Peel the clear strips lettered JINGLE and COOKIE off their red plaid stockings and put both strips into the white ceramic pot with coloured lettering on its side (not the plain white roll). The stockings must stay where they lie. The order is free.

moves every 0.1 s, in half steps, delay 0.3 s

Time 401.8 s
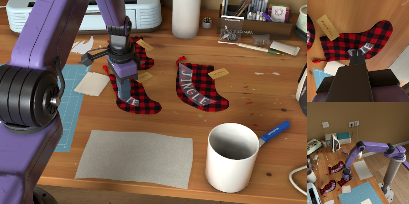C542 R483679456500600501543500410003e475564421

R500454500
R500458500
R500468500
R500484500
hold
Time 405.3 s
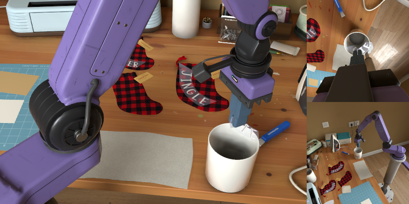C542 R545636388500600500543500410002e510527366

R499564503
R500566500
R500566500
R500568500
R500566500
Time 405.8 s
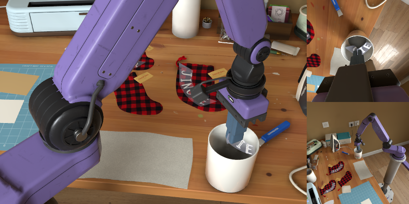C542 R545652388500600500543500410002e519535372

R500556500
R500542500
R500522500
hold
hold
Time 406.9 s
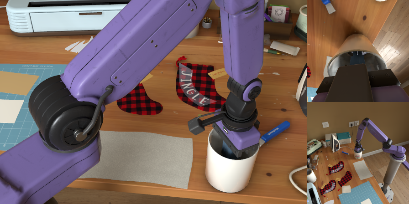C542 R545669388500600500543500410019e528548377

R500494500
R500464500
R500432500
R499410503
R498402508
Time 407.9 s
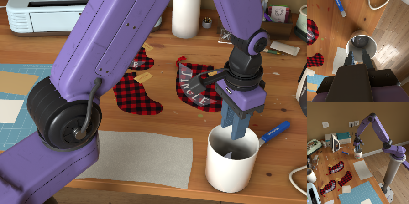C542 R544643396500600500541500409028e512531373

R478534603500508500500
R478534605500508500500
R478532603500508500500
R478534603502508499500
R480538602502508499500
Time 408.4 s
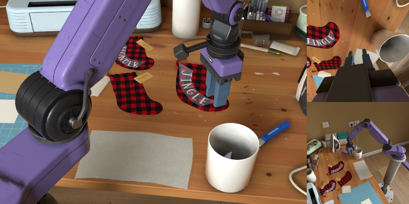C542 R537651427500600499533499406028e508542392

R479542600503508501500
R481548595503508501500
R481556590500508500500
R483560582500506500500
R487558564502504499500
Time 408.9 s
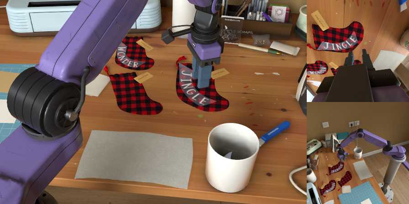C542 R532661452500600500527500404028e504561408

R493550545
R497530524
hold
hold
hold
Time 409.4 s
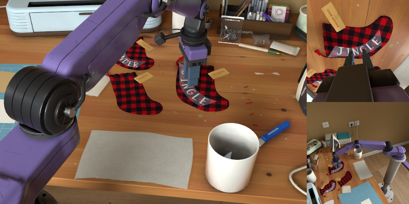C542 R529675467500600499523499403028e501584416

hold
hold
R500502500500500500532
R500506500
R500510500
R500510500
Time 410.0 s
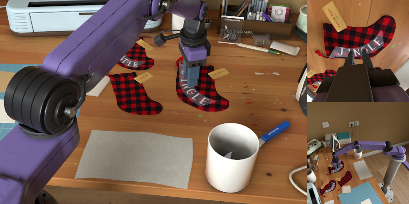C542 R529675467500600500523500403028e501584416

R498508501
R499508503500498500500
R498510501
R500510500
R500508500
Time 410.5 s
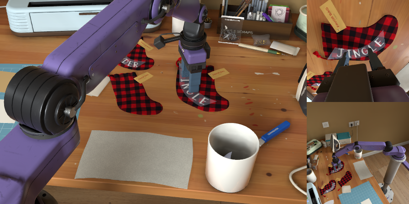C542 R529678467500600500524500403060e501587416

R500508500
R500508500
R500506500
R500506500
R500508500
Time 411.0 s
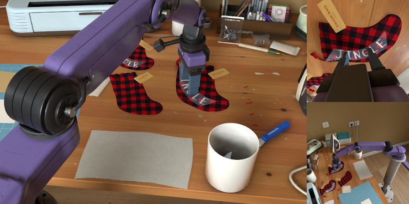C542 R529680467500600500524500403060e501589416

R500500500
hold
hold
hold
hold
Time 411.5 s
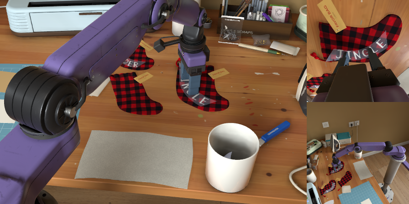C542 R529680467500600500524500403060e501589416

hold
R499500498500500500490
R499500498500500500490
R500500500500500500490
hold
R500502500500500500490
R500502500500500500490
R500500500500500500490
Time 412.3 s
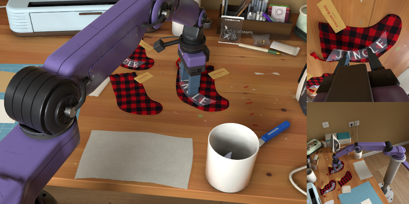C542 R529680467500600500524500403050e501589416

hold
R500500500500500500490
R500500500500500500490
R500500500500500500490
R500502500500500500490
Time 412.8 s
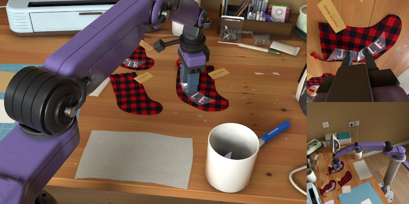C542 R529680467500600500524500403029e501589416

R500502500500500500490
R500500500500500500490
R500500500500500500490
hold
R500502500500500500495
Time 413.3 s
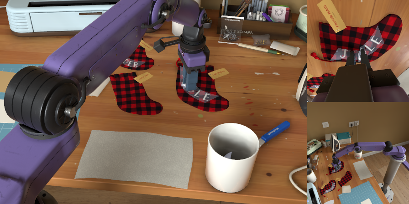C542 R529680467500600500524500403019e501589416

R499502498500500500495
R499500498
R501494497
R502484499
R500472500
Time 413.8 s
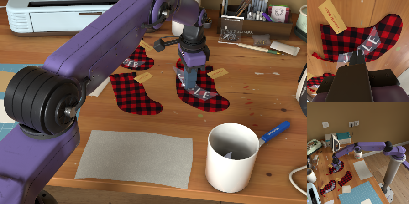C542 R529680467500600500524500403002e501588416

R498462501
R500456500
R500454500
R500460500
R500472500
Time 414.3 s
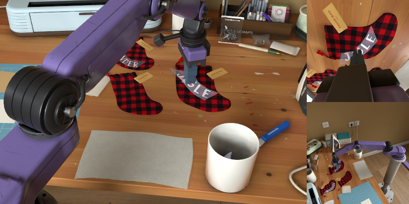C542 R529671467500600500524500403002e501581416

R500486500
hold
hold
hold
hold
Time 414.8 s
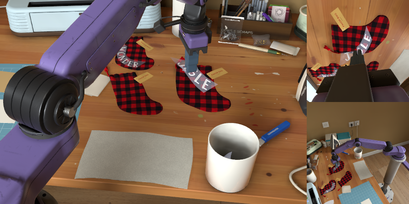C542 R529665467500600500524500403002e501576415

hold
R503476485
R507448467
R512432450
R514430438
R516434428
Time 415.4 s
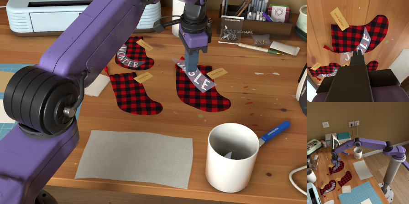C542 R529661465500600500524500403002e501568413

R516440421
R518448415
R520456412
R520466407
R521476404
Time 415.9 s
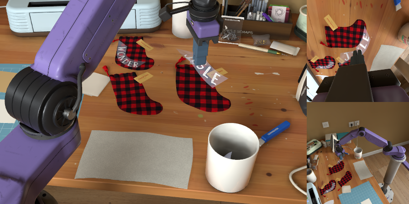C542 R533643446500600501524501403002e502545399

R521484404
R522490402
R520496403
R522500402
R520502403
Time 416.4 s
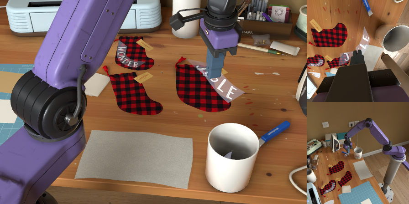C542 R539636420500600501524500403002e504532383

R520502407
R517502422
R512502443
R506502469
hold
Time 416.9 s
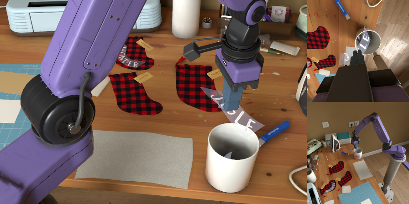C542 R544636394500600500524500403002e508527369

R500500500
hold
hold
hold
R499522498
R501546497
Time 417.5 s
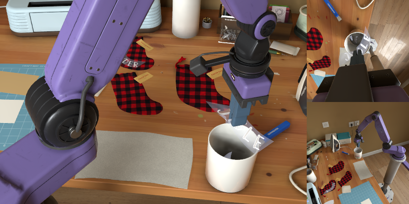C542 R545636388500600500524500403002e508527367

R501560497
R501564497
R501566497
R501568497
R499568498
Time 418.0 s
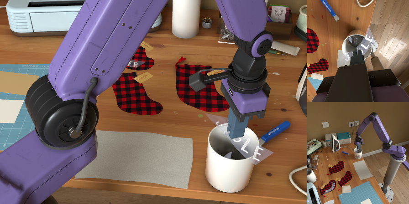C542 R545650388500600500524500403002e516533371

R500564500
R501554502
R500542500
R500522500
R500506500
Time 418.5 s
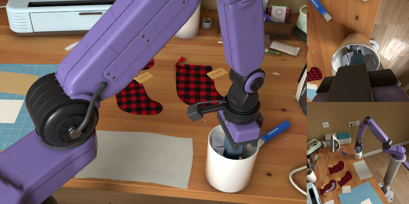C542 R545667388500600500524500403002e526546376

hold
hold
R500500500500500500526
hold
hold
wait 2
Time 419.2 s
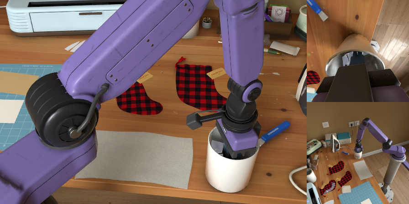C542 R545669388500600500524500403002e527548377

hold
R500484500
R500456500
R500430500
R500414500
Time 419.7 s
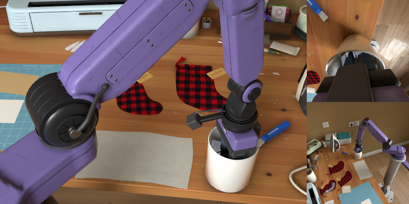C542 R545667387500600500524500403028e527547377

R500406500
R500402500
R500402500
R500404500
R500416500
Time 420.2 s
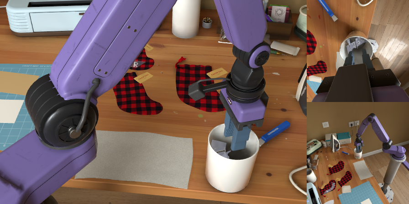C542 R545644388500600500524500403028e513531369

R500434500
R500458500
R500482500
R500496500
hold
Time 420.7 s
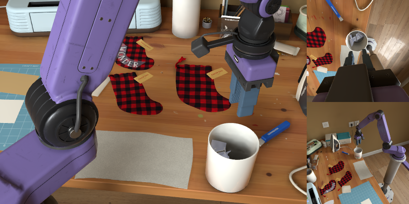C542 R545624388500600500524500403028e501522363

hold
hold
hold
hold
hold
hold
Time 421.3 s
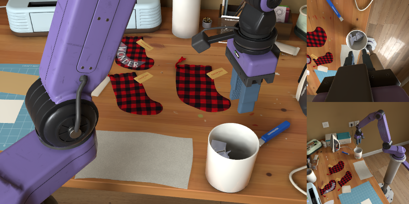C542 R545624388500600500524500403028e501522362

hold
hold
hold
hold
hold
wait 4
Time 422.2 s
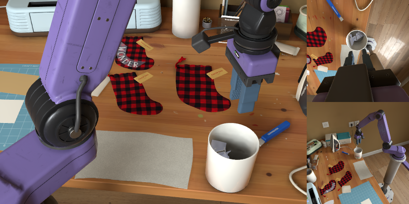C542 R545624388500600500524500403028e501522362

done
